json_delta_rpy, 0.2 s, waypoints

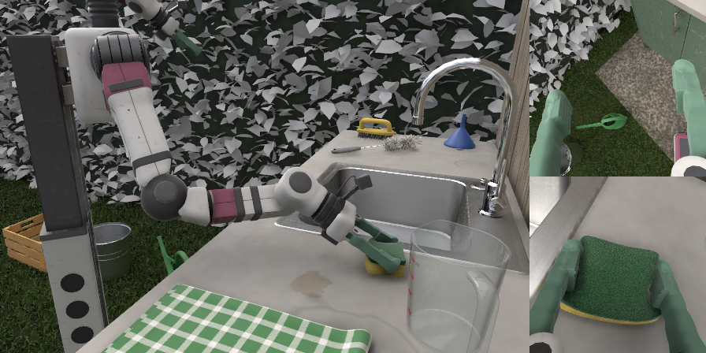R 490 -545 937, 70 -49 -52, -58 -81 -1, 68. L 300 301 1286, 71 26 -65, 25 -96 -12, 100. Camera 46 -1073 1311, 33 88 -33, 94 -35 0

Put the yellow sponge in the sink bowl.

{"right": {"position": {"x": 20.3, "y": -14.8, "z": -2.0}, "rotation": {"roll": 0.2, "pitch": 0.1, "yaw": -0.1}, "grip": 0.65}, "left": {"position": {"x": 2.5, "y": -1.6, "z": -0.2}, "rotation": {"roll": 0.1, "pitch": 0.1, "yaw": 0.0}}}
